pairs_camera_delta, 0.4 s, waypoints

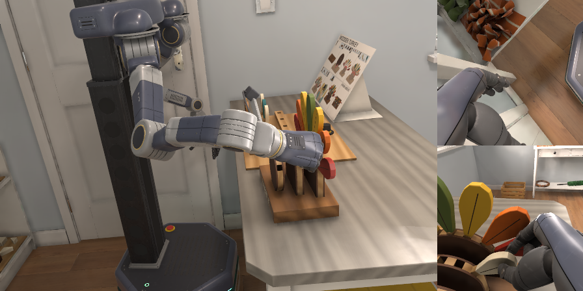R 196 29 868, 26 42 87, 96 -16 -21, 2, tips 15 33 124, 16 55 125, 7 45 63, -10 43 56, -22 42 51. L -74 33 1834, -32 84 43, -94 -35 -2, 96, tips 15 12 123, 21 -106 124, 4 -106 125, -13 -107 122, -28 -104 102. Base. Camera 1310, -11 -91 -40

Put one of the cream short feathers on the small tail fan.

R: position x=+0 y=+2 z=+8 rotation rx=+0.0 ry=+0.0 rz=-0.1 grip=-2 thumb thumb_x=+2 thumb_y=+15 thumb_z=-5 index index_x=+2 index_y=-12 index_z=-5 middle middle_x=+0 middle_y=-1 middle_z=+0 ring ring_x=+0 ring_y=-1 ring_z=+0 little little_x=+0 little_y=+0 little_z=+0 | L: position x=+0 y=+0 z=+0 | base forward=+0 left=+0 turn_left=+0.0
